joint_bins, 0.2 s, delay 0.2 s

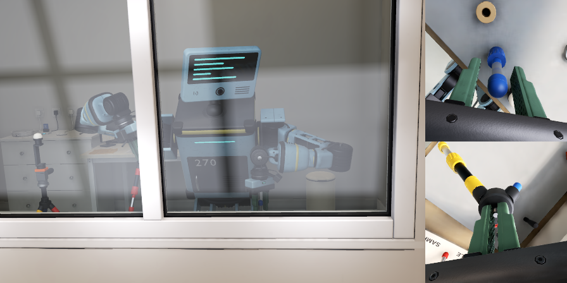R joints 153 58 -98 104 -55 88 82, 472 -242 313, 0 36 -93, 54 79 30, 6. L joints 106 51 -81 138 79 -95 127, 358 188 73, 2 0 -100, 66 -75 1, 38. Torso joints 328. Base. Camera 2051 221 643, -98 -12 -17, -11 99 -4

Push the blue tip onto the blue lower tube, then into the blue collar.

128 128 128 128 128 128 128 0 121 128 123 125 118 132 126 87 128 128 128 128
